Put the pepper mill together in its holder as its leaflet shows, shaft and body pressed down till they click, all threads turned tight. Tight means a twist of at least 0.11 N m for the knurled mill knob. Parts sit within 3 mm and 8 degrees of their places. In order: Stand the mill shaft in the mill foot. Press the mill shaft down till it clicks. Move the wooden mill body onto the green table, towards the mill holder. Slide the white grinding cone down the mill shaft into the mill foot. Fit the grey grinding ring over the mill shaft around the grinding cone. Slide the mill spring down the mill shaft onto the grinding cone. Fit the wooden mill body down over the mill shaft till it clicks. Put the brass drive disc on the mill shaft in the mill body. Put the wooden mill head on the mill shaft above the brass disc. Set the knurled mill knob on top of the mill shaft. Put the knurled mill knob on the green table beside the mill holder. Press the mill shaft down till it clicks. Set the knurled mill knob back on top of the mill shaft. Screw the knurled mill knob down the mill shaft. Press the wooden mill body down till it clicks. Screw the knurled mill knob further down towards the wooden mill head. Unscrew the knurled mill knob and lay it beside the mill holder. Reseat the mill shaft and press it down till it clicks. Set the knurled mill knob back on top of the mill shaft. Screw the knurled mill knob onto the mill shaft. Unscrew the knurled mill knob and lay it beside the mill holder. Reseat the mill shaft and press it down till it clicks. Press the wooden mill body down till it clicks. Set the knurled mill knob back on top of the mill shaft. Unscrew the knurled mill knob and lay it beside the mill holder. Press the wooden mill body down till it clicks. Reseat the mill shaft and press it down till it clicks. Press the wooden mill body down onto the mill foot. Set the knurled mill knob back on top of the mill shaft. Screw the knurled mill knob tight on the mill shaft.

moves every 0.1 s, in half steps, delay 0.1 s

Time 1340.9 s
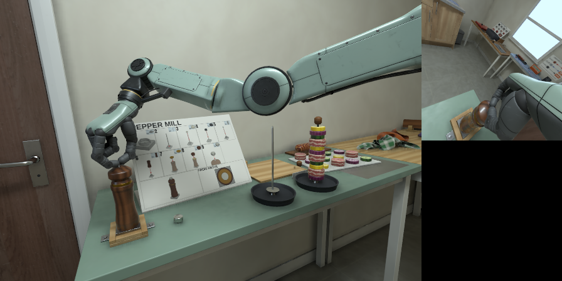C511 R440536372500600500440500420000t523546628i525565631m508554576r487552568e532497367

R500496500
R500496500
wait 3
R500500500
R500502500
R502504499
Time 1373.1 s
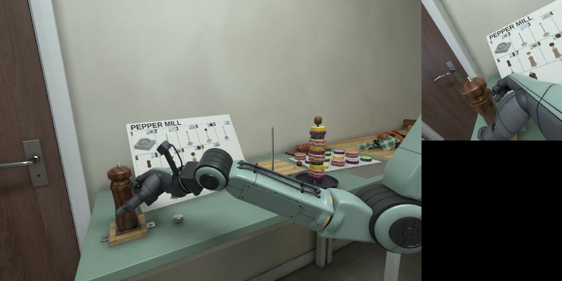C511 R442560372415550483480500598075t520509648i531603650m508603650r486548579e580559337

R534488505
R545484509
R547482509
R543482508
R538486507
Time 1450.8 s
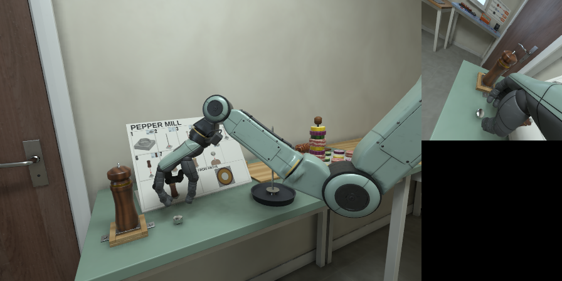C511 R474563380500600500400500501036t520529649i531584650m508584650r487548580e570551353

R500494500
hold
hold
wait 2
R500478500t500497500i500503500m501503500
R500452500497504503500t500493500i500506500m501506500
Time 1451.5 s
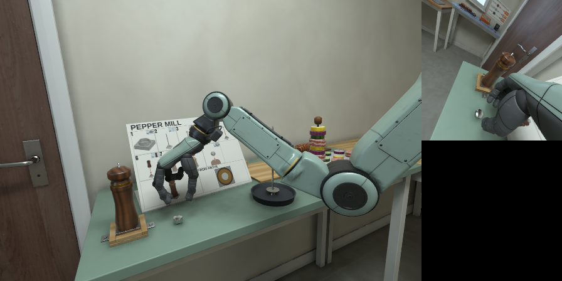C511 R474562380500600500400500501036t520529649i531584650m508584650r487548580e569550354

R500432500491512508500t500490500i500510500m500509500
R500422503485520513500t500489500i500511500m500511500
R500416503482524516500t500489500i500511500m500511500
R500414503480526514500t500490500i500509500m500510500
R500414503480526514500m500506500
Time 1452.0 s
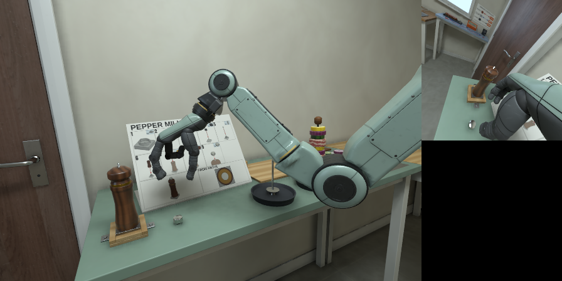C511 R473543380490599490401492515062t519516649i531597650m508597650r487548580e566547357

R500418500479526515500
R497428500479526515500
R497444500480526517500
R496462501482526516500
R494476500480526514500
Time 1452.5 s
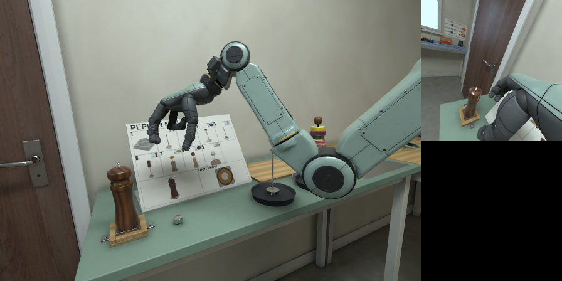C511 R472521379469592476412482545074t519509649i531602650m508603650r487548580e563544360

R492494497479526515500
R490508495480528517500
R490516495482528516500
R488526495482526516500
R488538495482526516500
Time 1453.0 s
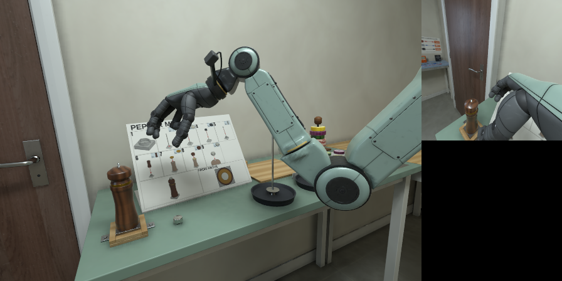C511 R469520378451582470428482567074t519509649i531602650m508603650r487548580e568549355

R488546495482528516500
R486552493482528516500
R485560492482528516500
R484566493482528516500
R484570493482528516500
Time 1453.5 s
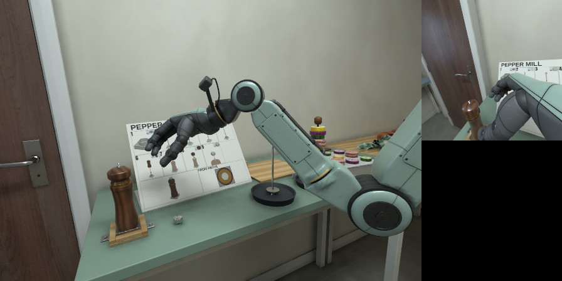C511 R464533377432568471451487586074t519509649i531602650m508603650r487548580e581558345

R484572493483526514500
R485570492485524513500
R488560492486520512500
R490550495489516509500
R493536498492512507500
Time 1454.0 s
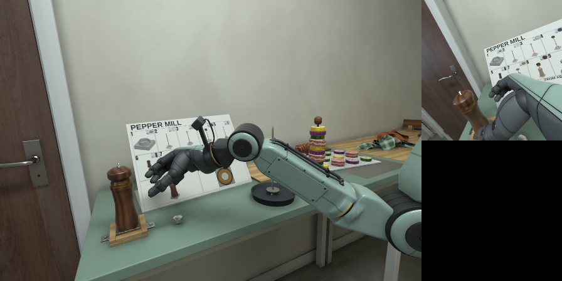C511 R459551375418554479473497596074t519509649i531602650m508603650r487548580e591563338

R495524497495508504500
R496510498
R500502500500502500500
hold
hold
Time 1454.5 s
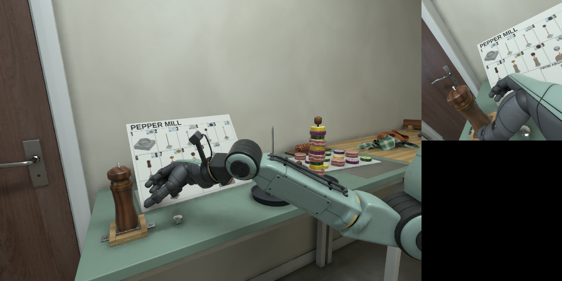C511 R458557375415550483480500598074t519509649i531602650m508603650r487548580e592564336

hold
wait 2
R483504499t500502500i500497500m500497500
R466508495t500504500i500496500m500496500
R455510491i500497500
R451510489t500506500i500497500m500497500r500500499
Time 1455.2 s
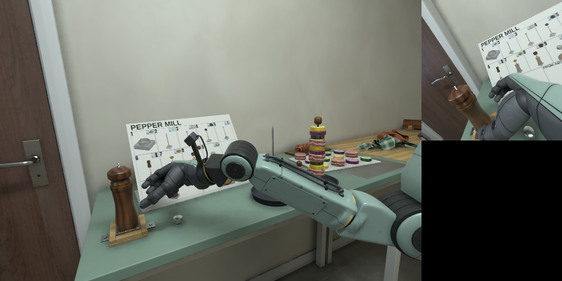C511 R454557374415550483480500598070t520511649i531600650m508601650r487548580e589563336

R455508491t500499500i500499500m500499500r500501500
R462506493t500501500i500499500m500499500r500501500
R474504494t500499500i500501500m500501500r500500501
R482502494
hold
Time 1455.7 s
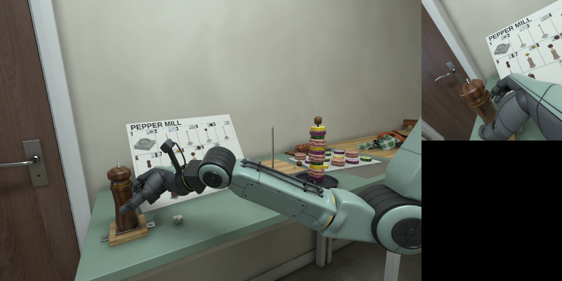C511 R443559372415550483480500598065t520514649i531598650m508598650r487549580e581559337

R497498500
hold
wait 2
Rt500503500i500497500m500497500
Rt500504500i500495500m500495500
Rt500504500m500495500
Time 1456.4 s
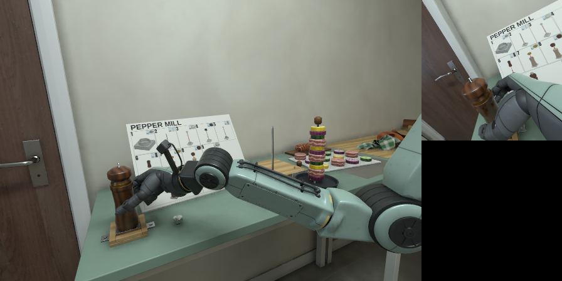C511 R442560372415550483480500598062t520516649i531596650m508597650r487548580e580559337

Rt500504500i500495500m500495500
Rt500504500i500495500m500495500
Rt500504500i500495500m500495500
Rt500504500i500494500m500495500
Rt500505500i500494500m500495500
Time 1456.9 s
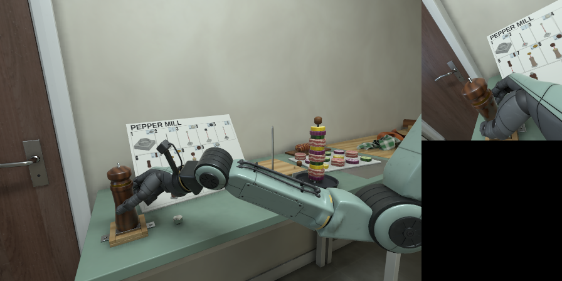C511 R442560372415550483480500598048t520521649i531588650m508589650r487548580e580559337

Rt500505500i500494500m500495500
Rt500505500i500500499m500501500
Rt500502499i500498499m500499499r500500499
Rt500504499i500497499m500498499r500500497
Rr500500496
hold
Rr500500497
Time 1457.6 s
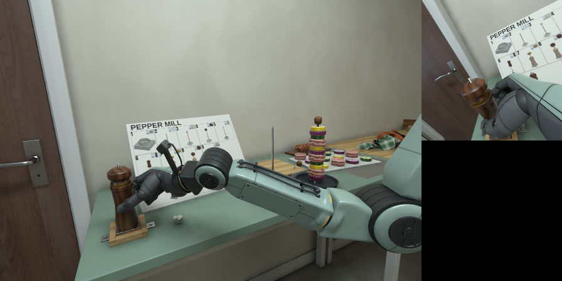C511 R442560372415550483480500598043t520525649i531586650m508587650r487549576e580559337

Rr500501497
hold
Rt500509498i499494499m500495499
Rt501518496i499490498m499491497r500500498
Rt502525493i498486497m499488496r500501497
Rt502525494m499488496
R501498502r500501497
R501496502498500501500i499486497r500501497
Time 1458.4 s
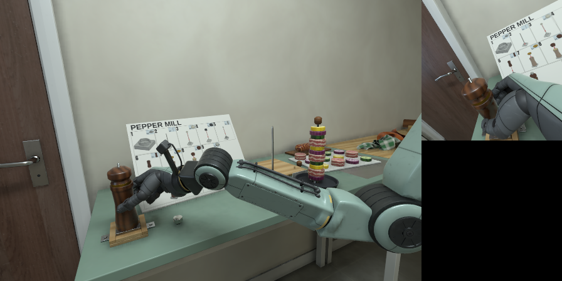C511 R442560372415550483480500598040t519526648i530585650m508586649r487551571e580559337

R501494502m500488497
R500492500
R502492499
R502492499
hold
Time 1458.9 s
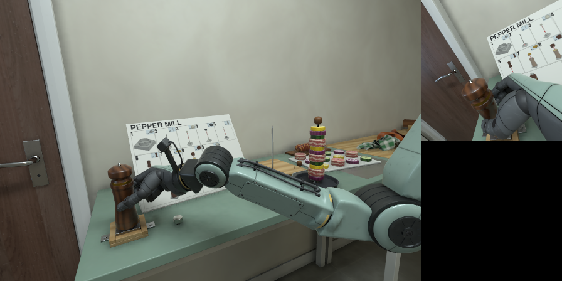C511 R442558372415550482480500598040t519526648i531584650m508585650r487551568e580559337

hold
R500496500
hold
hold
hold
R500496500t505532491i498483496m499484495r500501499
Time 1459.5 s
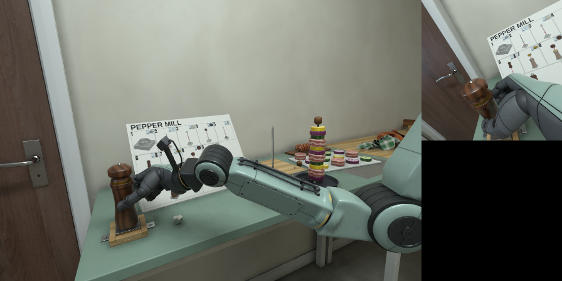C511 R442558372415550482480500598040t519526648i531584650m508585650r487551568e579559337

R500494500t505534490i498482496m499483494
Ri498482495
Rt504535489
R503502500
R503504500
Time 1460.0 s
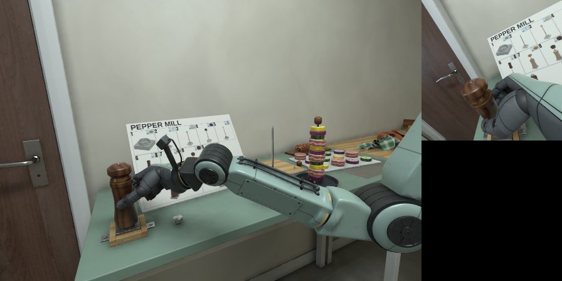C511 R442557372415550482480500598039t520526649i531584650m508585649r487552567e579559337

R500506500
R500506500
R500504500
R502504499
R502504499
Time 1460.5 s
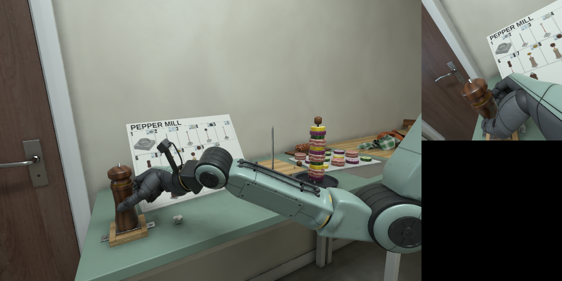C511 R442559372415550483480500598039t519526648i531584650m508585649r487552567e580559337

hold
hold
R500508500
R500512500
R502518499
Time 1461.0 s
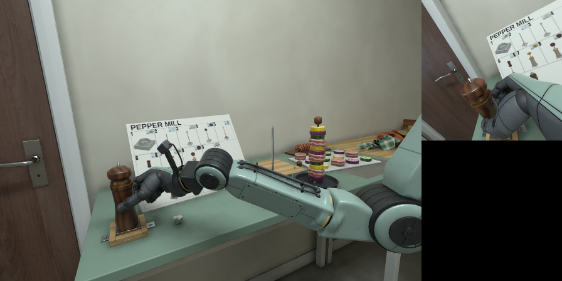C511 R442559372415549483480500598039t520526648i531584650m508585649r487552567e580559337

R502522499
R500528500
R500532500
R500536497
R500538497
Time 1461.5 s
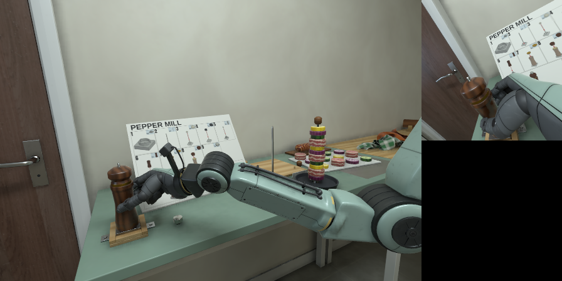C511 R442560372414548483480498598039t523527648i532585650m509585649r487552567e581559337

hold
R499536498
hold
hold
R499524498
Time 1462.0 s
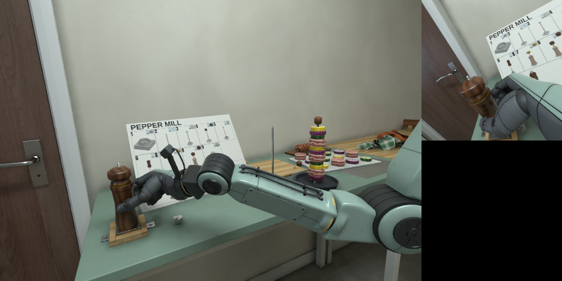C511 R442561372414548483479498598039t524527648i532585650m509585649r487552567e581559337

R499514498
R499506498
R500498500
R500490500
R500484500
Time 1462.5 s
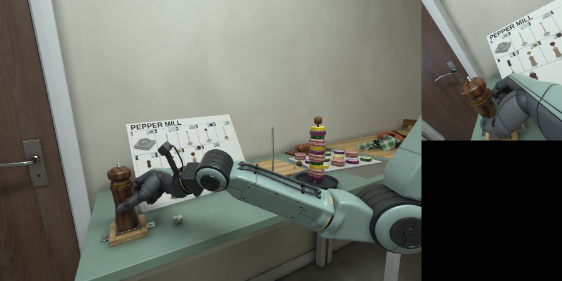C511 R442560372415550483480500598039t522527648i531585650m508585649r487552567e580559337

hold
hold
R502490499
hold
Rt505534489
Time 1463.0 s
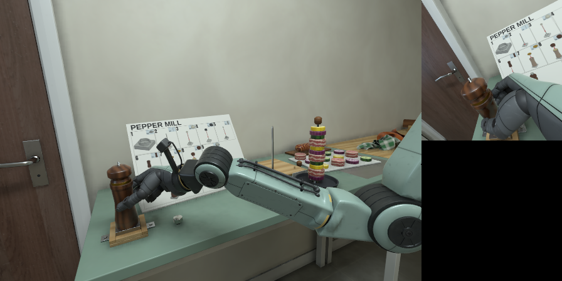C511 R441559372415550482480500598039t520527648i530585650m508586650r487552567e579559337

hold
hold
R503500500
R503502500
R503504500
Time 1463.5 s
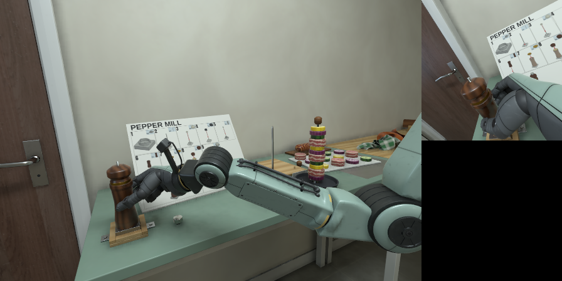C511 R442559372415550482480500598039t521527648i530585650m508586650r487552567e580559337

R501504502
hold
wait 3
R502502499t504526493i499486497m500487496
Rt501509498i500495499m500495499
Rt499500500i500501500m499500500
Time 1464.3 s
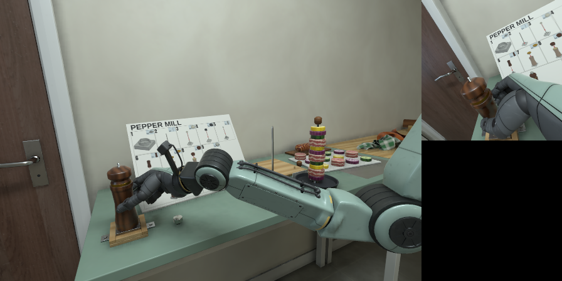C511 R442560372415550483480500598040t522527648i531585650m508586650r487552567e580559337

R500500500t499499500m499501500
Rm500501500
Rt500500499i500501500m500501500
Rt500498500i500503500m500503500
Rt500493500i500507500m500507500r500498503
Rt499490501i500510500m500509500r500497507
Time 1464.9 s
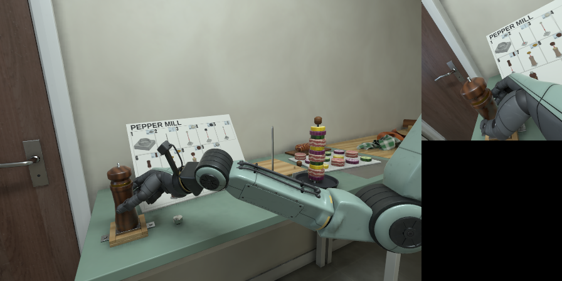C511 R442560372415550482480500598049t521522648i531590650m508591650r487552568e580559337

Rt499490500i500511500m500510500r500497508
Rt499491500i500510500m500510500r500498508
Ri500506500m500506500r500499505
Rt499497500r500500504
hold
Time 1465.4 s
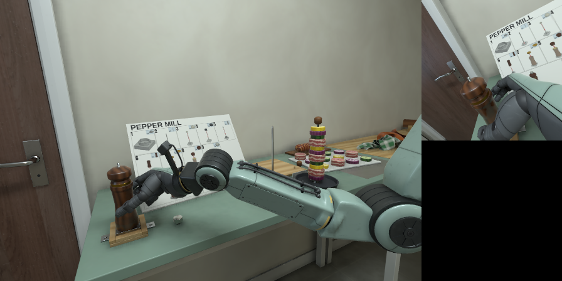C511 R442560372415550482480500598074t520510649i531603650m508603650r487548579e580559337

hold
hold
R515494503
R534488505
R545482509
R547482509
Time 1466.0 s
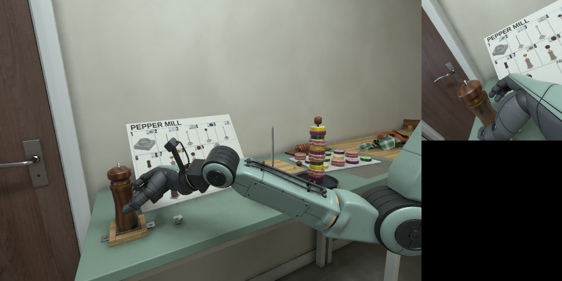C511 R448558373415550483480500598074t519510649i531603650m508603650r487549580e585561337

R545484509
R538486507
R528490505
R518492503
R510496502
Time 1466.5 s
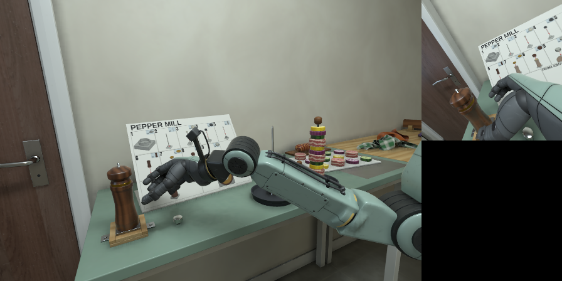C511 R457554375415550482480500598074t519510649i531603650m508603650r487549580e591563336

hold
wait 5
Rt500499500i499501500m500499500
Rt500495501i497507501m499485495
Rt500487501i493515501m499461475
Rt500481499i491518499m500454454
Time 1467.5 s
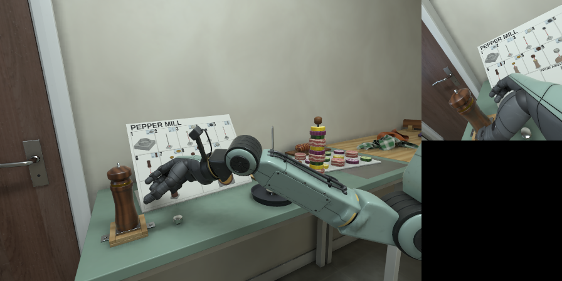C511 R458554375415550482480500598075t519504650i528611651m507585643r487549580e591563336

Rt500483498i492514497m501468449
hold
Rm501497485
Rm500499495
hold
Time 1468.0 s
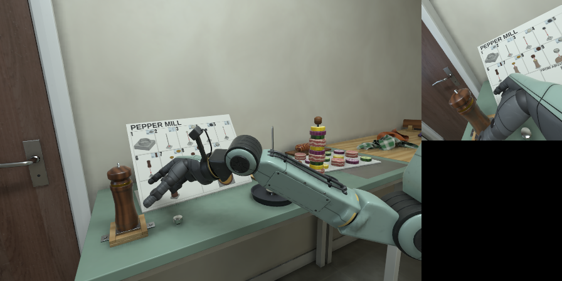C511 R458554375415550482480500598082t519487647i520623649m508552591r487549580e591563336

R497488500503496500500t500503501i500496501
R494468500507490499500t500507501i500493501
R490446501510484497500t500510501i500491500
R487428500513478497500t500511500i499493499
R484416500516472497500t500510500i500496498
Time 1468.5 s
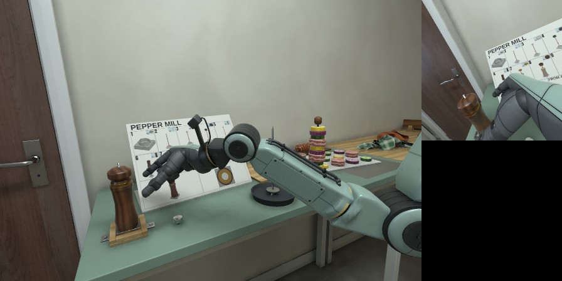C511 R456543375418553477468493595065t519497649i520611651m508552590r487549580e586561339

R484410500517470496500t500510500i500495499
R484410500519470494500t500510500i500493500
R484412500520470496500t500510496i500491496
R484418500519468497500t500511489i500490490
R484422500517468496500t502511484i502490485
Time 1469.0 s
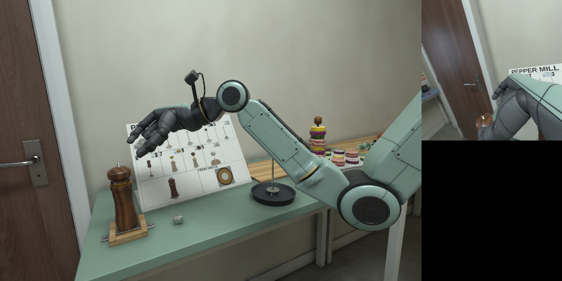C511 R452521374428560466445480581045t520512647i520600648m508552590r487549580e574555347

R484424500517470496500i502491484
R484428500517470496500t502506490i502491490
R484434500517468496500t501507495i501491496
R484438500519468497500t500509497i501490500
R484442500519470497500t500509499i501489500
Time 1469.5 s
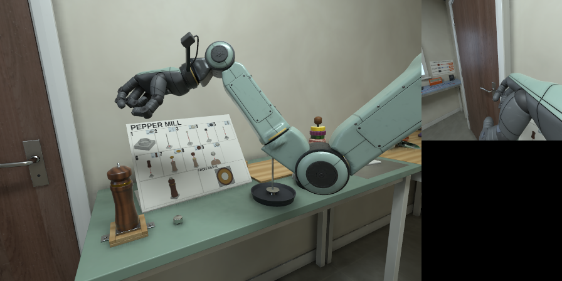C511 R448502373443570458423470556024t522525629i522585630m508552590r487549580e558540359

R486446499517470496500i501495500
R486450499517470496500t501505500i501496500
R486456499519470497500t500506500
R487464498519470497500t500500499i500494498m500500499r500500499
R487470498517470496500t500497500i500499500m500501500r500499500
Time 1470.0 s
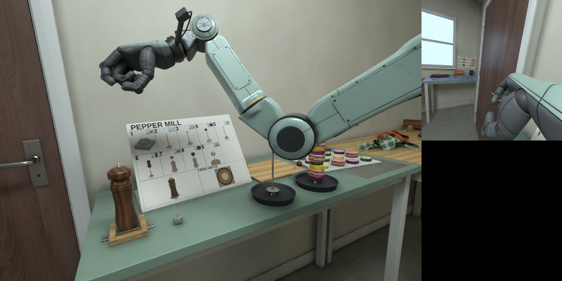C511 R445488373460581457408466522009t522536629i524575630m508552590r487549579e545520369

R487476498519470494500t500499500r500500501
R487484498520470496500t500501500i500499500r500500501
R490494498519470497500t501508497i501492497m500500497r500501498
R490502498517470496500t500501500i500501500m500499500r500500499
R490512498517470496500t500501500i500501500m500500501
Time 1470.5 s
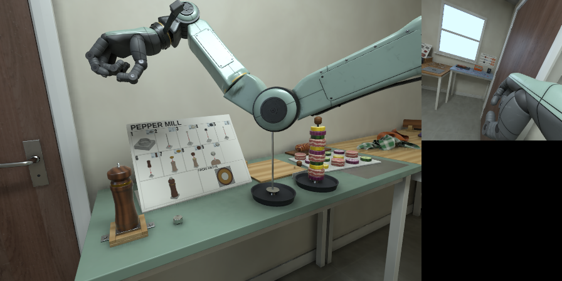C511 R442485373474589462405469491005t523538627i524570629m508553588r487549579e539507373

R492522497519470497500i499505502m500500502r500500501
R495536497520470496500t500501501r500500501
R495546497520470496500
R495554497519472497500
R495556497519472497500
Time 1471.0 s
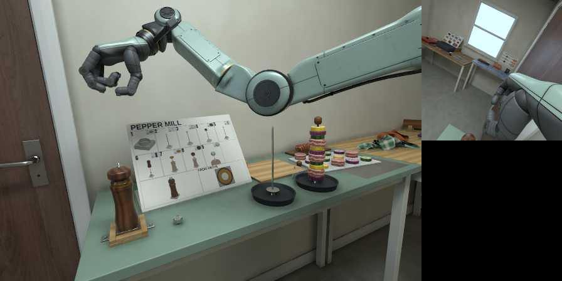C511 R441497372489596475413478456007t523538629i524575631m508552590r487548580e534498372

R496558498520470496500
R497560497520470496500
R496560495520470496500
R496560495520470496500
R496562495517472496500
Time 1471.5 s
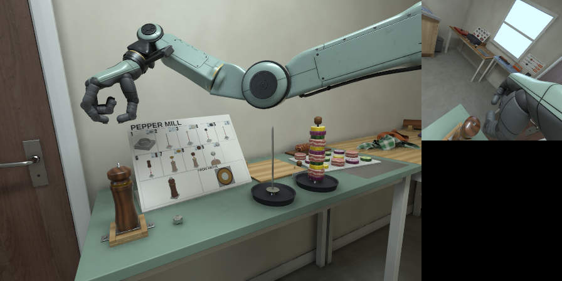C511 R440514372498600492430492429007t523538629i524575631m508552590r487548580e531493369

R497566497516478497500
R499566498511484498500
R499560498
R498546501503498500500
R500532500
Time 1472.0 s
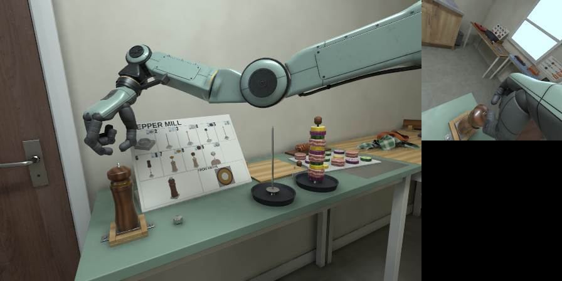C511 R440531372500600500440500420007t523538629i524575631m508552590r487548580e531494367

R500518500
R500508500
hold
hold
hold
hold
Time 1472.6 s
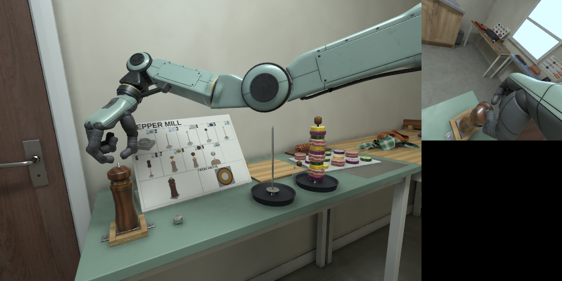C511 R440533372500600500440500420007t523538629i524575631m508552590r487548580e531496367

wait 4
R500504500t500501499i500499499
R502510499t500503498i501497498m500500499r500500499
R502514499t499501500i500498500m499500500r500499500
R500514500t500501500i500499500m500500499r500500499
R500514500t500504499i500496499m500500497r500500497
R500510500t501508496i501492496m501500496
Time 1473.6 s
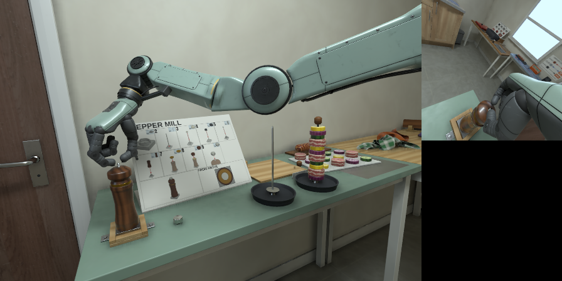C511 R440536372500600500440500420004t522539628i524573630m507552589r487548579e531497367

R500506500t500499500i500500501m500500501r500500501
Rt500497502r500500503
R500502500
hold
Ri500503501
